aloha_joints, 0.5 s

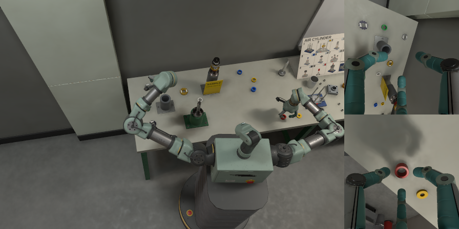R joints 68 68 -69 108 -136 114 -120, 437 -393 876, 0 -1 -100, 52 -85 1, 50, tips 0 -33 147, 29 17 146, -29 17 147. L joints 136 69 -95 112 -142 140 41, 431 434 1206, 43 24 -87, 45 78 43, 60, tips 0 38 147, 33 -19 146, -33 -19 146. Torso joints 331. Base. Camera -536 380 2692, 47 -2 -88, 0 -100 2
[2.377, 1.197, -1.662, 1.951, -2.487, 2.441, 0.717, 0.42, 0.000, 0.038, 0.147, 0.033, -0.019, 0.146, -0.033, -0.019, 0.146, 1.188, 1.178, -1.206, 1.887, -2.365, 1.985, -2.097, 0.35, 0.000, -0.033, 0.147, 0.029, 0.017, 0.146, -0.029, 0.017, 0.147, 0.331, 0.000, 0.000, 0.000]

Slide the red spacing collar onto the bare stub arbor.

[2.376, 1.196, -1.662, 1.950, -2.487, 2.440, 0.717, 0.42, 0.000, 0.038, 0.146, 0.033, -0.019, 0.146, -0.033, -0.019, 0.146, 1.074, 1.173, -1.204, 1.858, -2.357, 1.846, -2.051, 0.35, 0.000, -0.033, 0.147, 0.028, 0.016, 0.147, -0.028, 0.016, 0.147, 0.331, 0.000, 0.000, 0.000]
